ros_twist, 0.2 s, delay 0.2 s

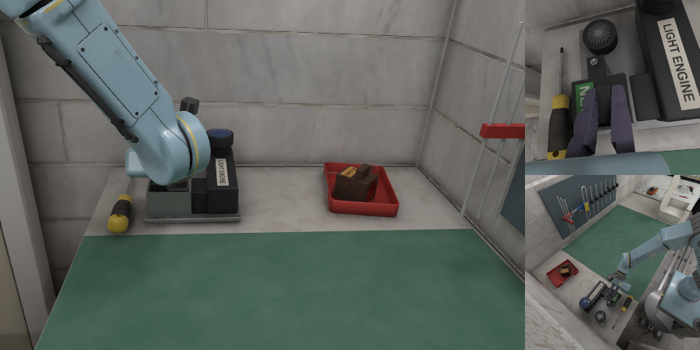R 460 358 88, -1 82 -57, 100 1 0, 13. Base. Camera 503 -332 433, 13 88 -45, 99 -12 5

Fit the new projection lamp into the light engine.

twist: {linear: {x: 0.000, y: 0.001, z: -0.018}, angular: {x: 0.00, y: 0.00, z: 0.00}}
gripper: {position: 0.000}
cmd_vel: {linear: {x: 0.000, y: 0.000}, angular: {z: 0.00}}
